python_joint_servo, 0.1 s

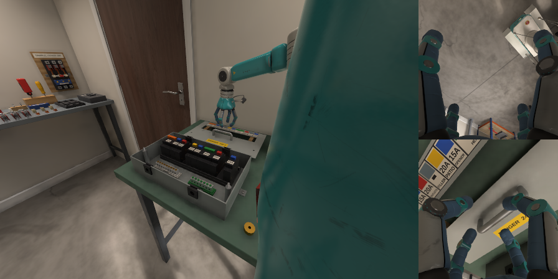R joints 21 75 -32 61 -96 73 74, 375 -674 92, 1 0 -100, 0 100 0, 52, tips 0 -34 123, 32 0 123, 0 32 123, -32 0 123. L joints 96 53 -64 83 -77 106 -37, 494 217 447, 0 0 -100, 0 -100 0, 126, tips 0 73 123, 73 0 123, 0 -73 123, -73 0 123. Torso joints 597. Base. Head -60 30. Camera 121 -79 366, 43 -75 -50, -87 -50 0
right.servo_j([0.367, 1.308, -0.561, 1.065, -1.672, 1.279, 1.299])
right.gripper.move(0.052)
right.move_thumb(0.000, -0.034, 0.123)
right.move_index(0.032, 0.000, 0.123)
right.move_middle(0.000, 0.032, 0.123)
right.move_ring(-0.032, 0.000, 0.123)
left.servo_j([1.677, 0.931, -1.118, 1.446, -1.337, 1.858, -0.646])
left.gripper.move(0.126)
left.move_thumb(0.000, 0.073, 0.123)
left.move_index(0.073, 0.000, 0.123)
left.move_middle(0.000, -0.073, 0.123)
left.move_ring(-0.073, 0.000, 0.123)
torso.move(0.597)
base.move(0.000, 0.000, 0.000)
head.move(-1.047, 0.523)

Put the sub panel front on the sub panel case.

right.servo_j([0.360, 1.292, -0.567, 1.054, -1.678, 1.260, 1.294])
right.gripper.move(0.100)
right.move_thumb(0.000, -0.061, 0.123)
right.move_index(0.060, 0.000, 0.123)
right.move_middle(0.000, 0.061, 0.123)
right.move_ring(-0.061, 0.000, 0.123)
left.servo_j([1.677, 0.932, -1.118, 1.447, -1.337, 1.858, -0.645])
head.move(-1.046, 0.523)
